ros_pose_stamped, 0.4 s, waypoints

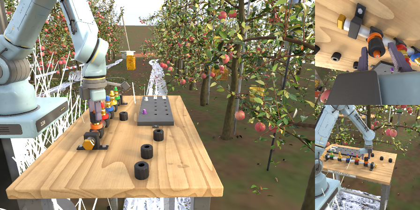R 462 -223 940, 0 0 -100, -60 80 0, 43. Camera 638 -800 1155, 1 95 -30, 100 -1 0
pose: {position: {x: 0.4619, y: -0.2229, z: 0.9404}, orientation: {x: 0.314, y: -0.949, z: 0.001, w: 0.000}}
gripper: {position: 0.0433}

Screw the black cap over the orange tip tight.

pose: {position: {x: 0.4698, y: -0.2084, z: 0.9402}, orientation: {x: 0.693, y: -0.721, z: 0.001, w: 0.000}}
